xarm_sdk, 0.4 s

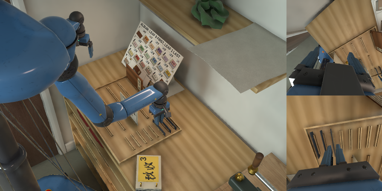R 469 -413 873, -3 -2 -100, -88 47 2, 15. L 596 125 1026, 0 0 -100, 26 -96 0, 94. Base. Camera -505 -810 2136, 62 31 -72, 46 -89 1
right.set_servo_cartesian([469.4, -412.9, 873.0, 178.9, -1.7, -117.7])
right.set_gripper_position(131)
left.set_servo_cartesian([596.2, 124.9, 1025.5, 179.9, -0.1, 15.3])
left.set_gripper_position(850)
base.move(0.0, 0.0, 0.0)

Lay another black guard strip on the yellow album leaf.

right.set_servo_cartesian([472.4, -415.4, 853.8, 179.8, -0.2, -119.7])
left.set_servo_cartesian([596.2, 125.0, 1025.5, 179.9, -0.1, 15.3])
